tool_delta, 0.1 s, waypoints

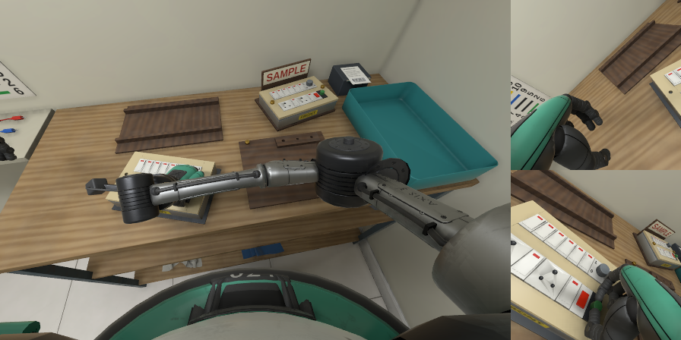R -178 474 235, 0 100 -1, 15 1 99, 4, tips 17 33 106, 18 59 107, 6 45 62, -10 42 56, -22 41 51. L -530 335 230, 1 100 1, 3 1 -100, 36, tips 15 -21 125, 24 -73 125, 7 -72 125, -10 -41 66, -22 -39 60. Base. Head -2 53. Camera 528, 0 84 55, 100 0 0

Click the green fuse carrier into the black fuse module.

R499500498501500500496t502514493i504484491m500500500r500500500l501499501 L500499501500500500501t500501500i500499501m500499501r500500500l500500500 B500500500 E500500
